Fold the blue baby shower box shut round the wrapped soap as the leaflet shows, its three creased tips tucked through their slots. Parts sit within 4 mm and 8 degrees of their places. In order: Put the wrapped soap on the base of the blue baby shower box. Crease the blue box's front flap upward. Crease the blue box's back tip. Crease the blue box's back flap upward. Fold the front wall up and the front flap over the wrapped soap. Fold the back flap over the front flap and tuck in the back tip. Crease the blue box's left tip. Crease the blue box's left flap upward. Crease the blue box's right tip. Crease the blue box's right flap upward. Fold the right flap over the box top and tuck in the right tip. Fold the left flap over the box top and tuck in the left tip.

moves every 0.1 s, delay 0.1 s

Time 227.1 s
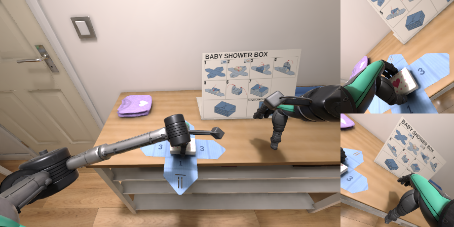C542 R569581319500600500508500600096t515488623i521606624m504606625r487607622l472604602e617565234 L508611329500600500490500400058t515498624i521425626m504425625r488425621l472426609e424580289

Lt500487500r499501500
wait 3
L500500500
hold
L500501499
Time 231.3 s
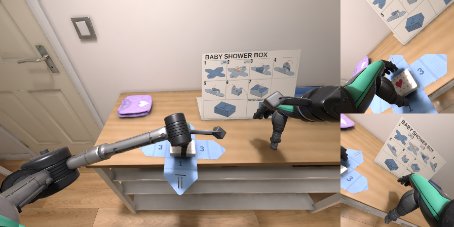C542 R569581320500600500508500600096t515488623i521606624m504606625r487607622l472604602e617565234 L509611328500600500490500400089t515505624i521402625m504401625r487401622l473404606e424580289

L500510500
L500505500
hold
hold
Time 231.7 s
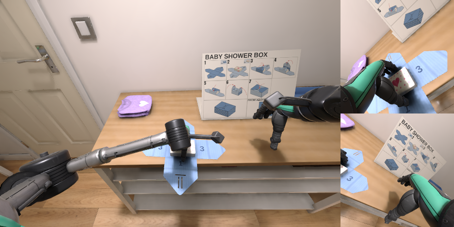C542 R569581320500600500508500600096t515488623i521606624m504606625r487607622l472604602e617565234 L509614328500600500490500400089t515505624i521402625m504401625r487401622l473404606e423581288

L500500500
Lt500496500i500505500m500503500r501503500l500503501
Lt500494500i500507500m500505500r501505500l500505502
Lt500494500i500507500m500505500r500505500l500506502
Lt500494500i500507500m500505500r500505500l499505501
Lt500494500i500507500m500505500r500505500l499503500
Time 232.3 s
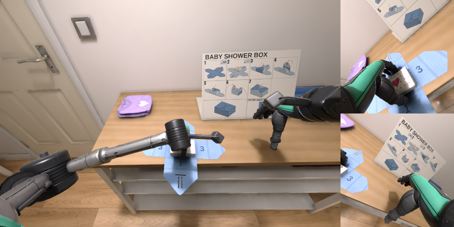C542 R569581320500600500508500600096t515488623i521606624m504606625r487607622l472604602e617565234 L509614328500600500490500400076t515499624i521409625m504406625r488406622l473413610e423581288

Lt500494500i500506500m500505500r500505500l499500499
Lt500495500i500506500m500505500r500505500l499497498
Lt499500500i500506500m500505500r500505500l499497498
Li500506500m500505500r500505500l499496498
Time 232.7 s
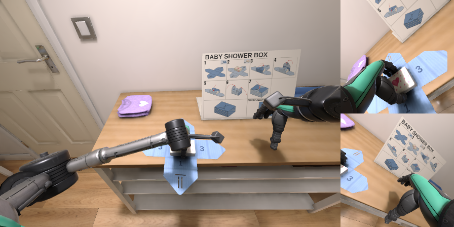C542 R569581320500600500508500600096t515488623i521606624m504606625r487607622l472604602e617565234 L509614328500600500490500400064t515493624i521417625m504412625r488412622l473418611e423581288

Li500500501m500505500r500505500l499492498
Li500499500m500505500r500505500
Lm500505500r500505500
Lm500505500r500505500
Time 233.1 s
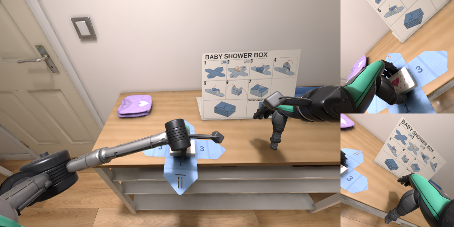C542 R569581320500600500508500600096t515488623i521606624m504606625r487607622l472604602e617565234 L509614328500600500490500400061t515495624i521418625m504419625r488419622l473411609e423581288

Lt500497500i500501500m500501500r500504500
Lt501492500i500503500
Lt501487500i500505500m500501499r500501500
Lt500486500i500505500m500503499
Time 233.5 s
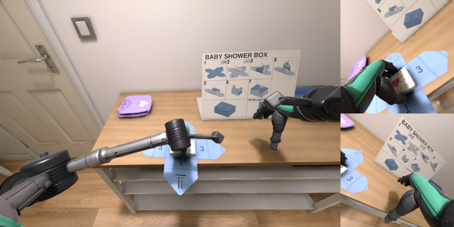C542 R569581320500600500508500600096t515488623i521606624m504606625r487607622l472604602e618565234 L509614328500600500490500400059t515494624i521420625m504420626r488422622l472410609e423581288

Lt500486500i500507500m500505499
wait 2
L500498500
L499496500t499487499
L498495502500501500500
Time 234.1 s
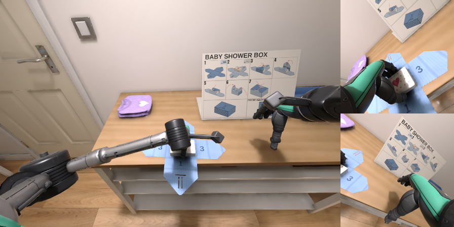C542 R569581320500600500508500600096t515488623i521606624m504606625r487607622l472604602e617565234 L508613328500600500490500400058t515493625i521420626m504421625r488421622l472410609e423581288

L497497504500502500500
L497500504
L498501503
L499502502
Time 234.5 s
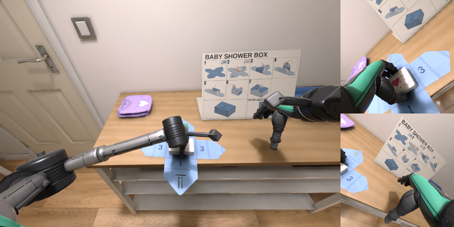C542 R569581320500600500508500600096t515488623i521606624m504606625r487607622l472604602e618565234 L507613329500600500489500401058t515493624i521420626m504421625r488421622l472410609e422580288

L500502501
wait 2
L500500499t500490500i500505500m500503500
Lt500497500i500502500m500501500r500501500
Lt500501500i500499500m500499500r500499500
